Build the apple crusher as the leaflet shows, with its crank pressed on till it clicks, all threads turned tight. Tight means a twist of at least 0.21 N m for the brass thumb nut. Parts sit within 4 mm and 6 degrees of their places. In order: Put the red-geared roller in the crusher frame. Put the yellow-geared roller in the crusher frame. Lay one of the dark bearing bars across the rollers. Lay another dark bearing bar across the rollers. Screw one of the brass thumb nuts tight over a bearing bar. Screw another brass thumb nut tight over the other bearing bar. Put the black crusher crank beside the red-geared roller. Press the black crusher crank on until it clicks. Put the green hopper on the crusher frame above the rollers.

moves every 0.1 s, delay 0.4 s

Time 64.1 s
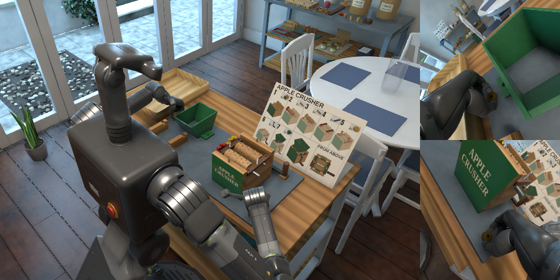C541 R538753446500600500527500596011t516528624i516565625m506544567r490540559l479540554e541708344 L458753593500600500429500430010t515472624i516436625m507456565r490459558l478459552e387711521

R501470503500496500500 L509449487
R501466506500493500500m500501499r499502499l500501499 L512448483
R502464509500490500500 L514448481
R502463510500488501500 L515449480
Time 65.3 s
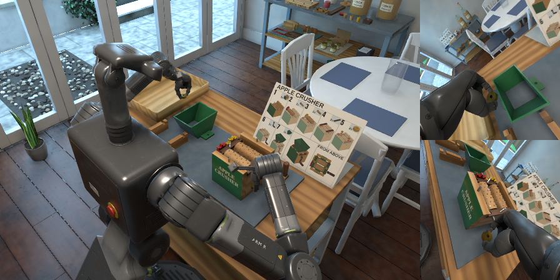C541 R540721453500600500499500600011t516528624i516565625m506545562r490543556l478542551e554697358 L472708573500600500429500429011t515471624i516436625m507455563r490457556l478458551e395701530

R505489531500488500500 L532499453
R505495535500488500500 L533499453
R505499535500488500500 L532499454
R505500533500489500500 L532499454
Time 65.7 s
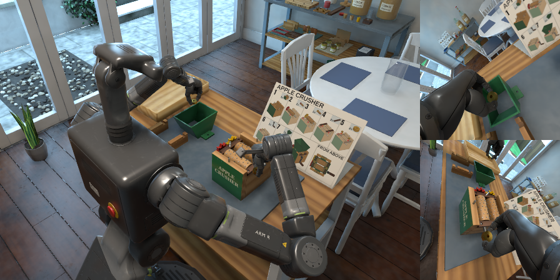C541 R541708460500600500481500598011t516528624i516565625m506545562r490543556l478542551e558694370 L485706554500600500429500429011t515471624i516436625m507455563r490457556l478458551e406704529

R503506525501491500500 L532498452
R501512515501495500500 L532498452
R500513505 L532499453
R500510500 L532500453
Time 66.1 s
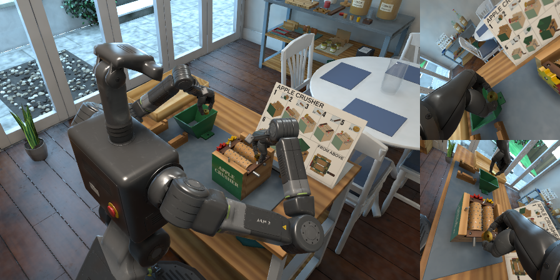C541 R544707474500600499465501593011t516528624i516565625m506545562r490543556l478542551e559694386 L498707536499600500429500429011t515471624i516436625m507455563r490457556l478458551e422707526

R500505499 L529502456e535498484
L525505463e525493491
L514511478e510496497
L505514492
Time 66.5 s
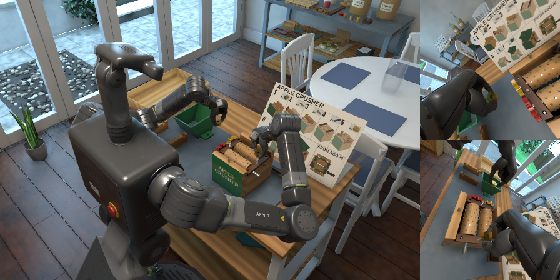C541 R544711479500600500458500591011t516528624i516565625m506545562r490543556l478542551e558696389 L511707517500600500429500429011t515471624i516436625m507455563r490457556l478458551e439707519

R498499500500499499500 L499511499
hold
hold
hold
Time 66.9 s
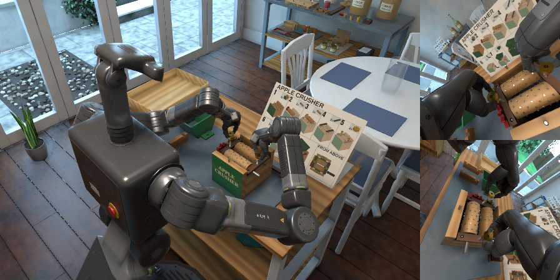C541 R545712479500600500459500591011t516528624i516565625m506545562r490543556l478542551e558696389 L520710504499600500429500429011t515471624i516436625m507455563r490457556l478458551e445706516

hold
hold
hold
R497498500 L497499501
hold
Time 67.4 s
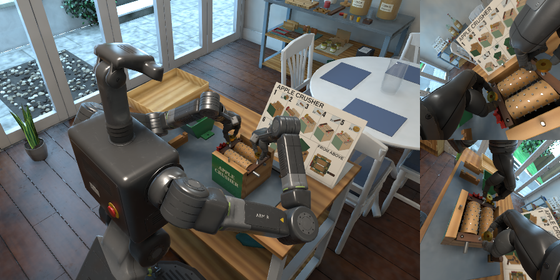C541 R545712479501600500458500591011t516528624i516565625m506545562r490543556l478542551e558696389 L520712504500600500429500430011t515471624i516436625m507455563r490457556l478458551e444707516

hold
hold
R498502500 L498501499502500500500
R498505500500501500500 L498503498503500500500
R498507500 L498506498503500500500
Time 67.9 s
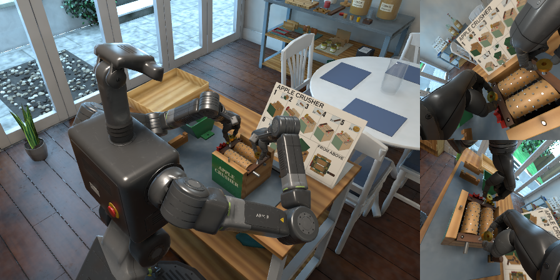C541 R544712479501600500458500591011t516528624i516565625m506545562r490543556l478542551e558696389 L520712504500600500429500430011t515471624i516436625m507455563r490457556l478458551e443707516

R499507500 L499506499502500500500
R499507500 L499508499
R499508500 L499508500501500500500
R499510499 L499509500
R500511499 L499509500
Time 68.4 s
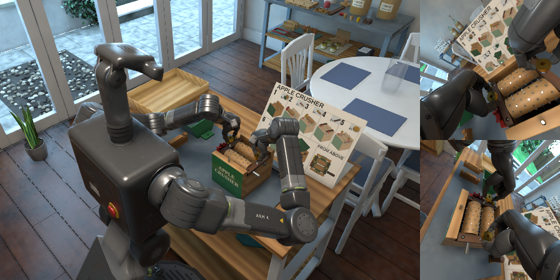C541 R544714479500600500459500591011t516528624i516565625m506545562r490543556l478542551e557697388 L519714504499600503429502430011t515471624i516436625m507455563r490457556l478458551e443708516

hold
Rt502513497i501488497
L498499500
hold
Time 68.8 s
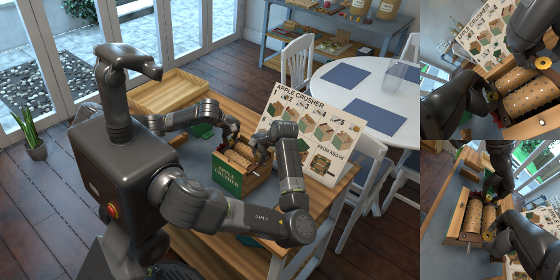C541 R544717479501600500459500591011t515528624i516564625m506545562r490543556l478542551e557699387 L520718504499600505429503430011t515471624i516436625m507455563r490457556l478458551e441710515

R498499500
Rt501506498i501493498 L498499500499500500500t501493498i501507498
R497498500t500499500i500499500 L498498500498500500500t500501500i500501500
R497497500i500501500 L498497501497500499500i500499500
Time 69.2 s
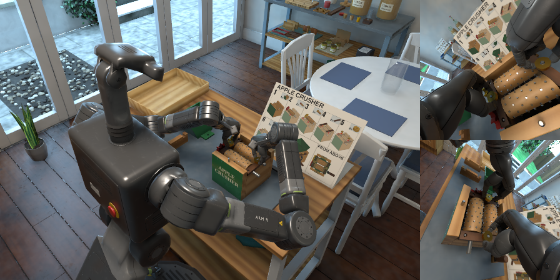C541 R544719479501600500459500591011t515529624i515565625m506545562r490543556l478542551e556699387 L520719504499600505429503430011t515471624i516436625m507455563r490457556l478458551e441710515

R498496499500499500500t500499500i500502500 L498497501497500499500t500502500i500499500
R496497495t500499500i500502500 L493497501t500502500i500498500
R493498488t500498500i500502500 L485498502499501500500t500502500
R498499489 L489499496
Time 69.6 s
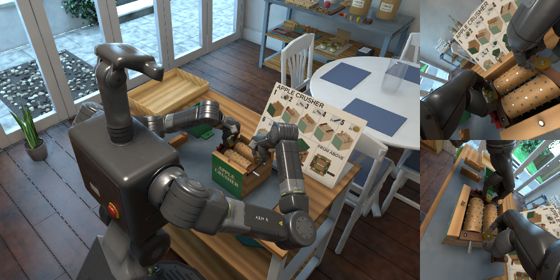C541 R544719479500600500459500591013t515527624i515566625m506545562r490543556l478542551e556699387 L520719504499600503429501430012t515472624i516434625m507455563r490457556l478458551e441710515

R514498500 L504499486
R518499513 L518499485t498501500i501504499
R510499520 L523500497i502508498
R491500515i500496499 L513500512i502509498
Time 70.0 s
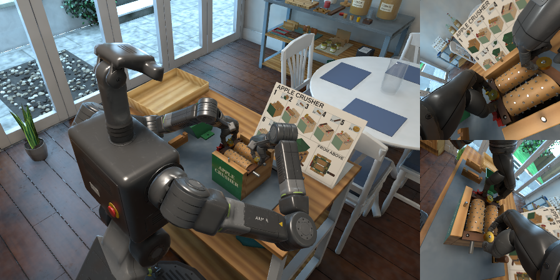C541 R542718477500600500458500591017t515526624i515570626m506545562r490543556l478542551e557699384 L516718505500600500429500430017t517474624i515429626m507455563r490457556l478458551e438711516

R475499501i500499500m500499505r500498504l500499504 L493498523i500501500m500501504r500501502l500501501
R475498487i500501500m500498507r500499504l500499503 L478498517i499498501m500501506r501503503l501503503
R487498479t505503500r500499503 L473499503500499499500e481503508
R507499485t504504500m500500502r500500502l500500502 L486499487t495494499r500501502l501501502
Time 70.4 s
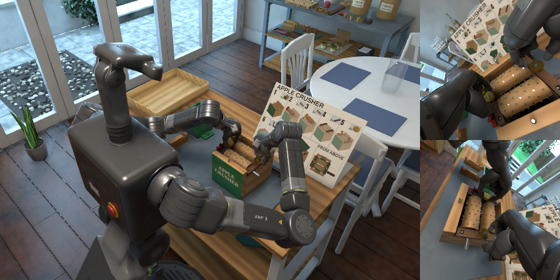C541 R547718482500600500458500591017t515525624i515569625m506545562r490543556l478542551e556698390 L523718502499600500429500430016t515475624i516432625m507455563r490457556l478458551e443710514

R524500499t501501500m500500502r500500502 L506500476m500500502r500500502l500500502
R522500512m500499503r500500502l501498503 L520502481t499503501
R510499520t500499500m500500504r500500502l501498503 L523501497i501506499r500500502
R490499515i500497500r500500502l501499503 L512500513t501502500i501507499l500500501
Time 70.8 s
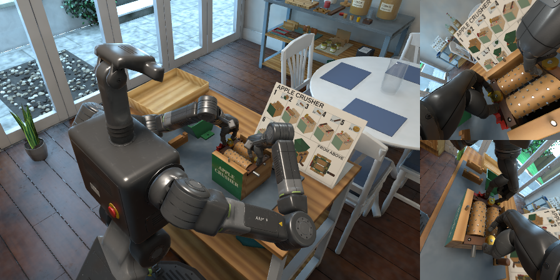C541 R541718477501600500458500591017t515524624i515570625m506543569r490542559l478541554e557699385 L516718506501600500429501430016t516474624i515429626m507456568r490460559l479461553e437710517

R474498501i500499500r500500502 L491498522t501501500i500501500m500500502r500500502l501500502
R475498487m500500502r500500502l501500502 L477498516r500500502
R488499479t504504500 L474499502i500499500m500500502r500500502
R507499485r500499501l500500501 L486499487t496494499r500500502l500500501
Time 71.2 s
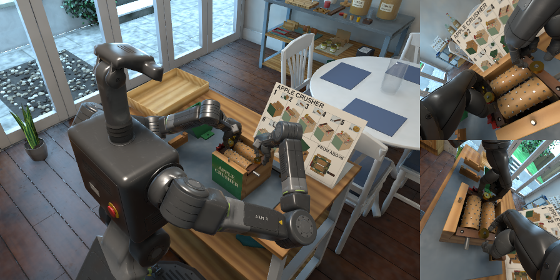C541 R547718482500600500458500591017t515524624i515571625m506543572r490541562l478539557e556698390 L523718502500600500429500430017t514475624i515431625m507457570r490460561l478461555e443709515

R524499498r500499501 L507500476t499498500m499500501l500500502
R522500512 L520502481t500503501
R509500520r500500501 L523501497
R489499515r500500501 L511500513i501506499m500500501
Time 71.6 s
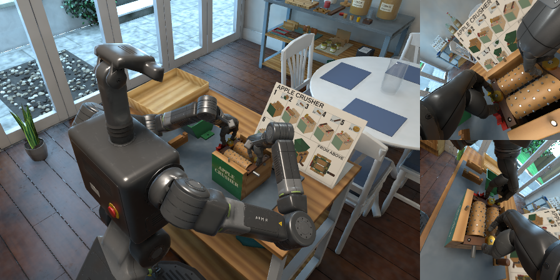C541 R541718477501600500458500591018t515523624i515570625m506543574r490541564l479539559e556699385 L516718506501600500429501430017t516475624i515429625m507457572r490460563l479461557e437711516

R474498501 L491498523i500502500r500500501
R475498487 L477498516i500500501
R488499479 L474499502i500499500e482503508
R508499485 L486499487t496494499e496502500
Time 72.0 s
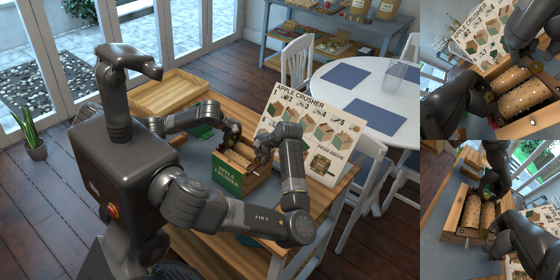C541 R547718482500600500458500591017t515524624i515570625m506543574r490541566l478539560e556698390 L523718502500600500429500430017t515475624i515430625m506457572r490460564l479461559e443710514

R525499498t500501500 L507500477t499499500
R522499512 L519501481t499504500i500503500m500500501
R509500520 L522501497t500503500i500506500
R489499515 L511499513i500506500
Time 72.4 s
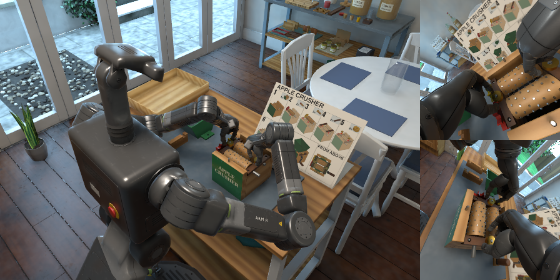C541 R541718477501600500458500591018t515524624i515570625m506543574r490540566l478539560e556699385 L516718506501600500429501430017t516474624i515428626m506457573r490460565l479461559e437711517

R473498501 L491498523t501500500i500501500
R475498487 L478499516
R488499479 L474499502t496496500
R508499485t504504499 L487499486t496494499
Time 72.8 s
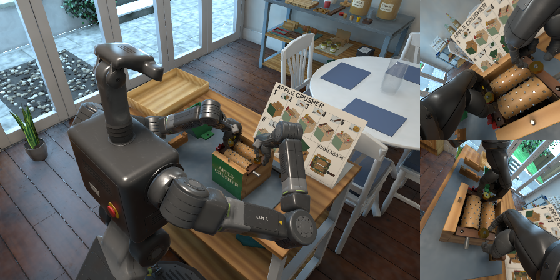C541 R547718482500600500458500591017t515524624i515570625m506543574r490540566l478539560e556698390 L523718502500600500429500430017t514476624i515431625m506457574r490460565l479461559e443709514

R525499498t501501500 L506500476t499498500r500500501l500500501
R522500512 L519502481t499503500
R509500520 L522501497i501506499
R489499515 L511500513t501502500i501506499
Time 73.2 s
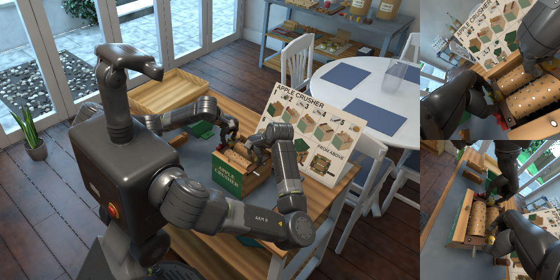C541 R541718477501600500458500591018t515523625i515570625m506543574r490540566l478539560e556699385 L516718506501600500429501430017t516475624i515429626m506457574r490460565l479461559e438711516

R474498501 L491498523i500502500e486496512
R475498487e501502487 L478498517
R487499479 L474499503t495497500i499499500
R508499485t503504499 L486499486t495494500
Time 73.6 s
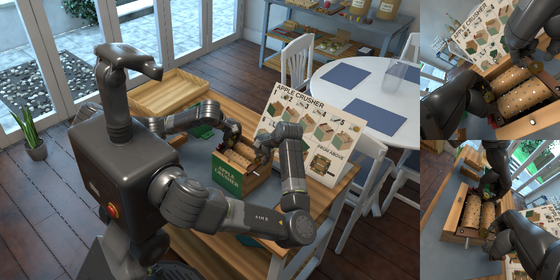C541 R547718482500600500458500591018t515524625i515570625m506543574r490540566l478539560e556698390 L523718502500600500429500430017t514475624i515431625m506457574r490460566l479461560e443710514

R525499498t501501500 L506500476t498498500
R525499507 L515502477
R516499505 L511501485t501504500i502506499
Ri500496499 Li502507499
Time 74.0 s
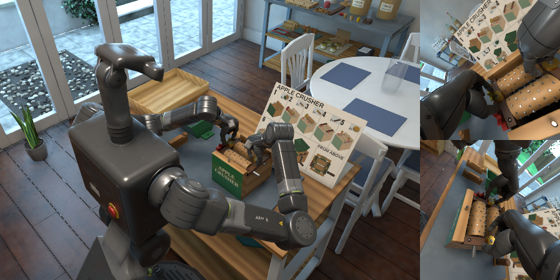C541 R541718477501600500458500591018t515523625i515570625m506543574r490540566l478539560e557699384 L516718506501600500429501430017t516475624i515429626m506457574r490460566l479461560e437711517

R498498499 Li501505500
Ri500499500 Li500501500
hold
Ri500498500 Li499500500
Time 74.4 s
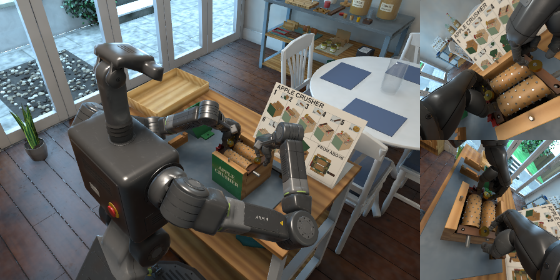C541 R549718478500600500458500591018t515524625i515571625m506543574r490540566l478539560e557697386 L520718500500600500429500430017t514476624i515429625m506457574r490460566l479461560e443711513

R496499505 L503499505
R492499515 L511499512
R484499514 L507499520
R475499502 L492499525
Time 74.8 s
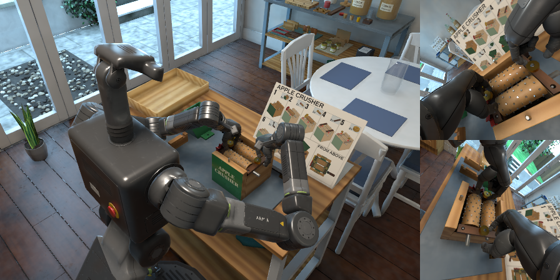C541 R548718478500600500458500591018t515524625i515571625m506543574r490540566l478539560e557697386 L520718499500600500429500430018t515476624i516430625m506457574r490460566l479461560e443711513

R477499487t500501500i500501500 L479499516
R488499479t504504499i500501500 L474499502t495495500
R507498485t503505499i500501500 L486499486t496493499
R524499498t501501500i500499500 L506500477t499497500e514499492
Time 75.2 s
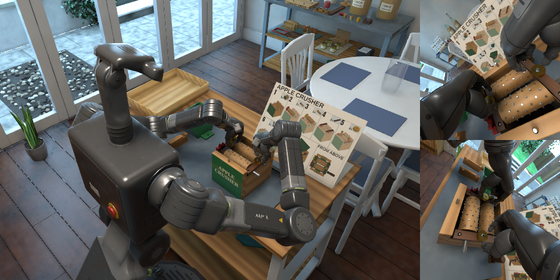C541 R545718482500600500458500591019t513522625i515570625m506543574r490540566l478539560e557698390 L523718504500600500429500430020t518479625i515430625m506457574r490460566l479461560e442710515

R523499512i500499500 L519501481
R509499520 L523501498t500503501i501505500
R489500515 L512500513t501502500
R474499501 L491498523
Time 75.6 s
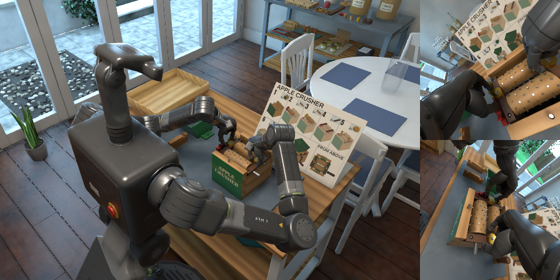C541 R543718476501600500458500591017t515524624i515571625m506543574r490540566l478539560e557698385 L516717504501600500429501430015t514472624i514427626m506457574r490460566l479461560e439711515

R475498487 L477499516
R488498479 L473499502t495495499i500500499
R508499485t503504499 L486499487t495493499
R524500499t500501500 L506500477t499498500
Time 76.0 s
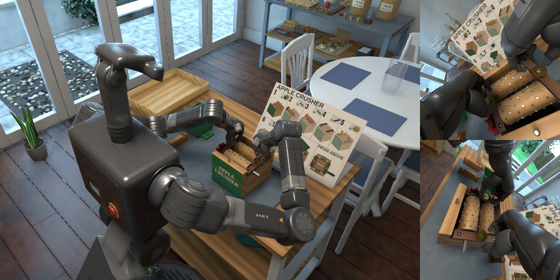C541 R545718482500600500458500591019t513522625i515570625m506543574r490540566l478539560e556698390 L523718504500600500429500430020t518479625i515431626m506457574r490460566l479461560e442709515

R522500512 L520501482t499502501i500502500
R510499520 L523500497t500503501
R490499515 L512500513i501504500
R474498502 L491498523t501501500
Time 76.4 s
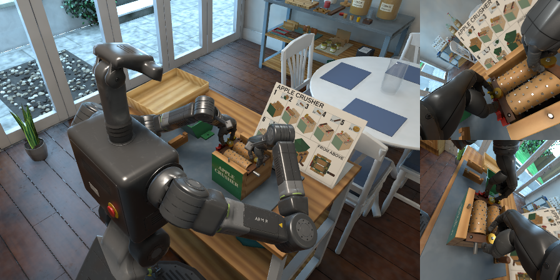C541 R543718476500600500458500591017t516524624i515571626m506543574r490540566l478539560e557698385 L516718504501600500429501430015t515473624i515428625m506457574r490460566l479461560e439711515

R475498487 L477498517e478500513
R487499479t504503499 L473499503t495495499
R507499485t504505499 L486499487t495493499
R524500498t501501500 L505501477i499500500
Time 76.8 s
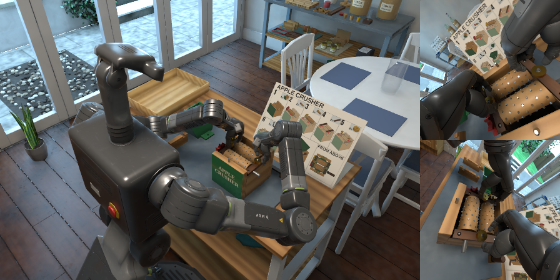C541 R545718482500600500458500591019t513522625i515570625m506543574r490540566l478539560e556698390 L523718504500600500429500430020t517479625i515430625m506457574r490460566l479461560e442710515

R522499512 L519500483t499500500
R509499520 L523500498t500501500
R490499515 L511499514t501501500i500504499
R474499501 L491498523
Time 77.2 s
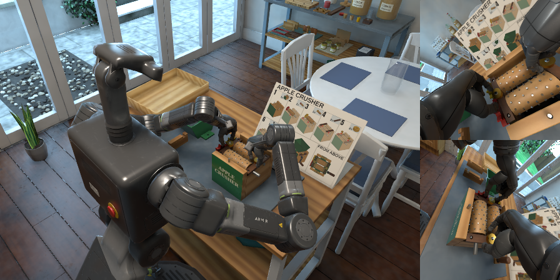C541 R543718476500600500458500591017t515524624i515571626m506543574r490540566l478539560e557698385 L516718504500600500429500430017t514475624i515429626m506457574r490460566l479461560e439711515

R475498487 L477499517
R488499479 L473499503t494495499
R508499485t503504499 L486499487t494492499i500499501
R524500498 L505501478t498497500
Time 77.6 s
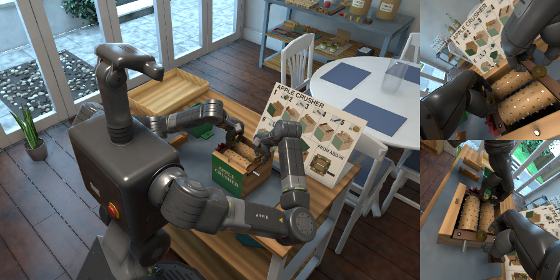C541 R545718482500600500458500591019t513522625i515570625m506543574r490540566l478539560e556698390 L523718504500600500429500430020t518479625i515431625m506457574r490460566l479461560e442709515

R522499513 L519500483t501500500
R509499521 L522500498t501501500i501504499
R490499515t500499500 L511499513i501504499e502493506
R474499501 L491499523
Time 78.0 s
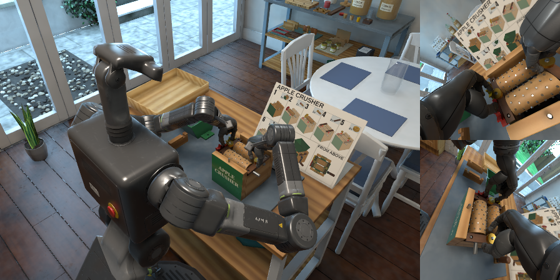C541 R543718476500600500458500591018t515524624i515571626m506543574r490540566l478539560e557698385 L516718504500600500429500430018t514475624i515428626m506457574r490460566l479461560e439711515

R475498487 L478499517
R487499479t504503500 L474499503
R507499484t503505500 L486499487t494493499i499500500
R524500498t501502500 L506500478t498497500
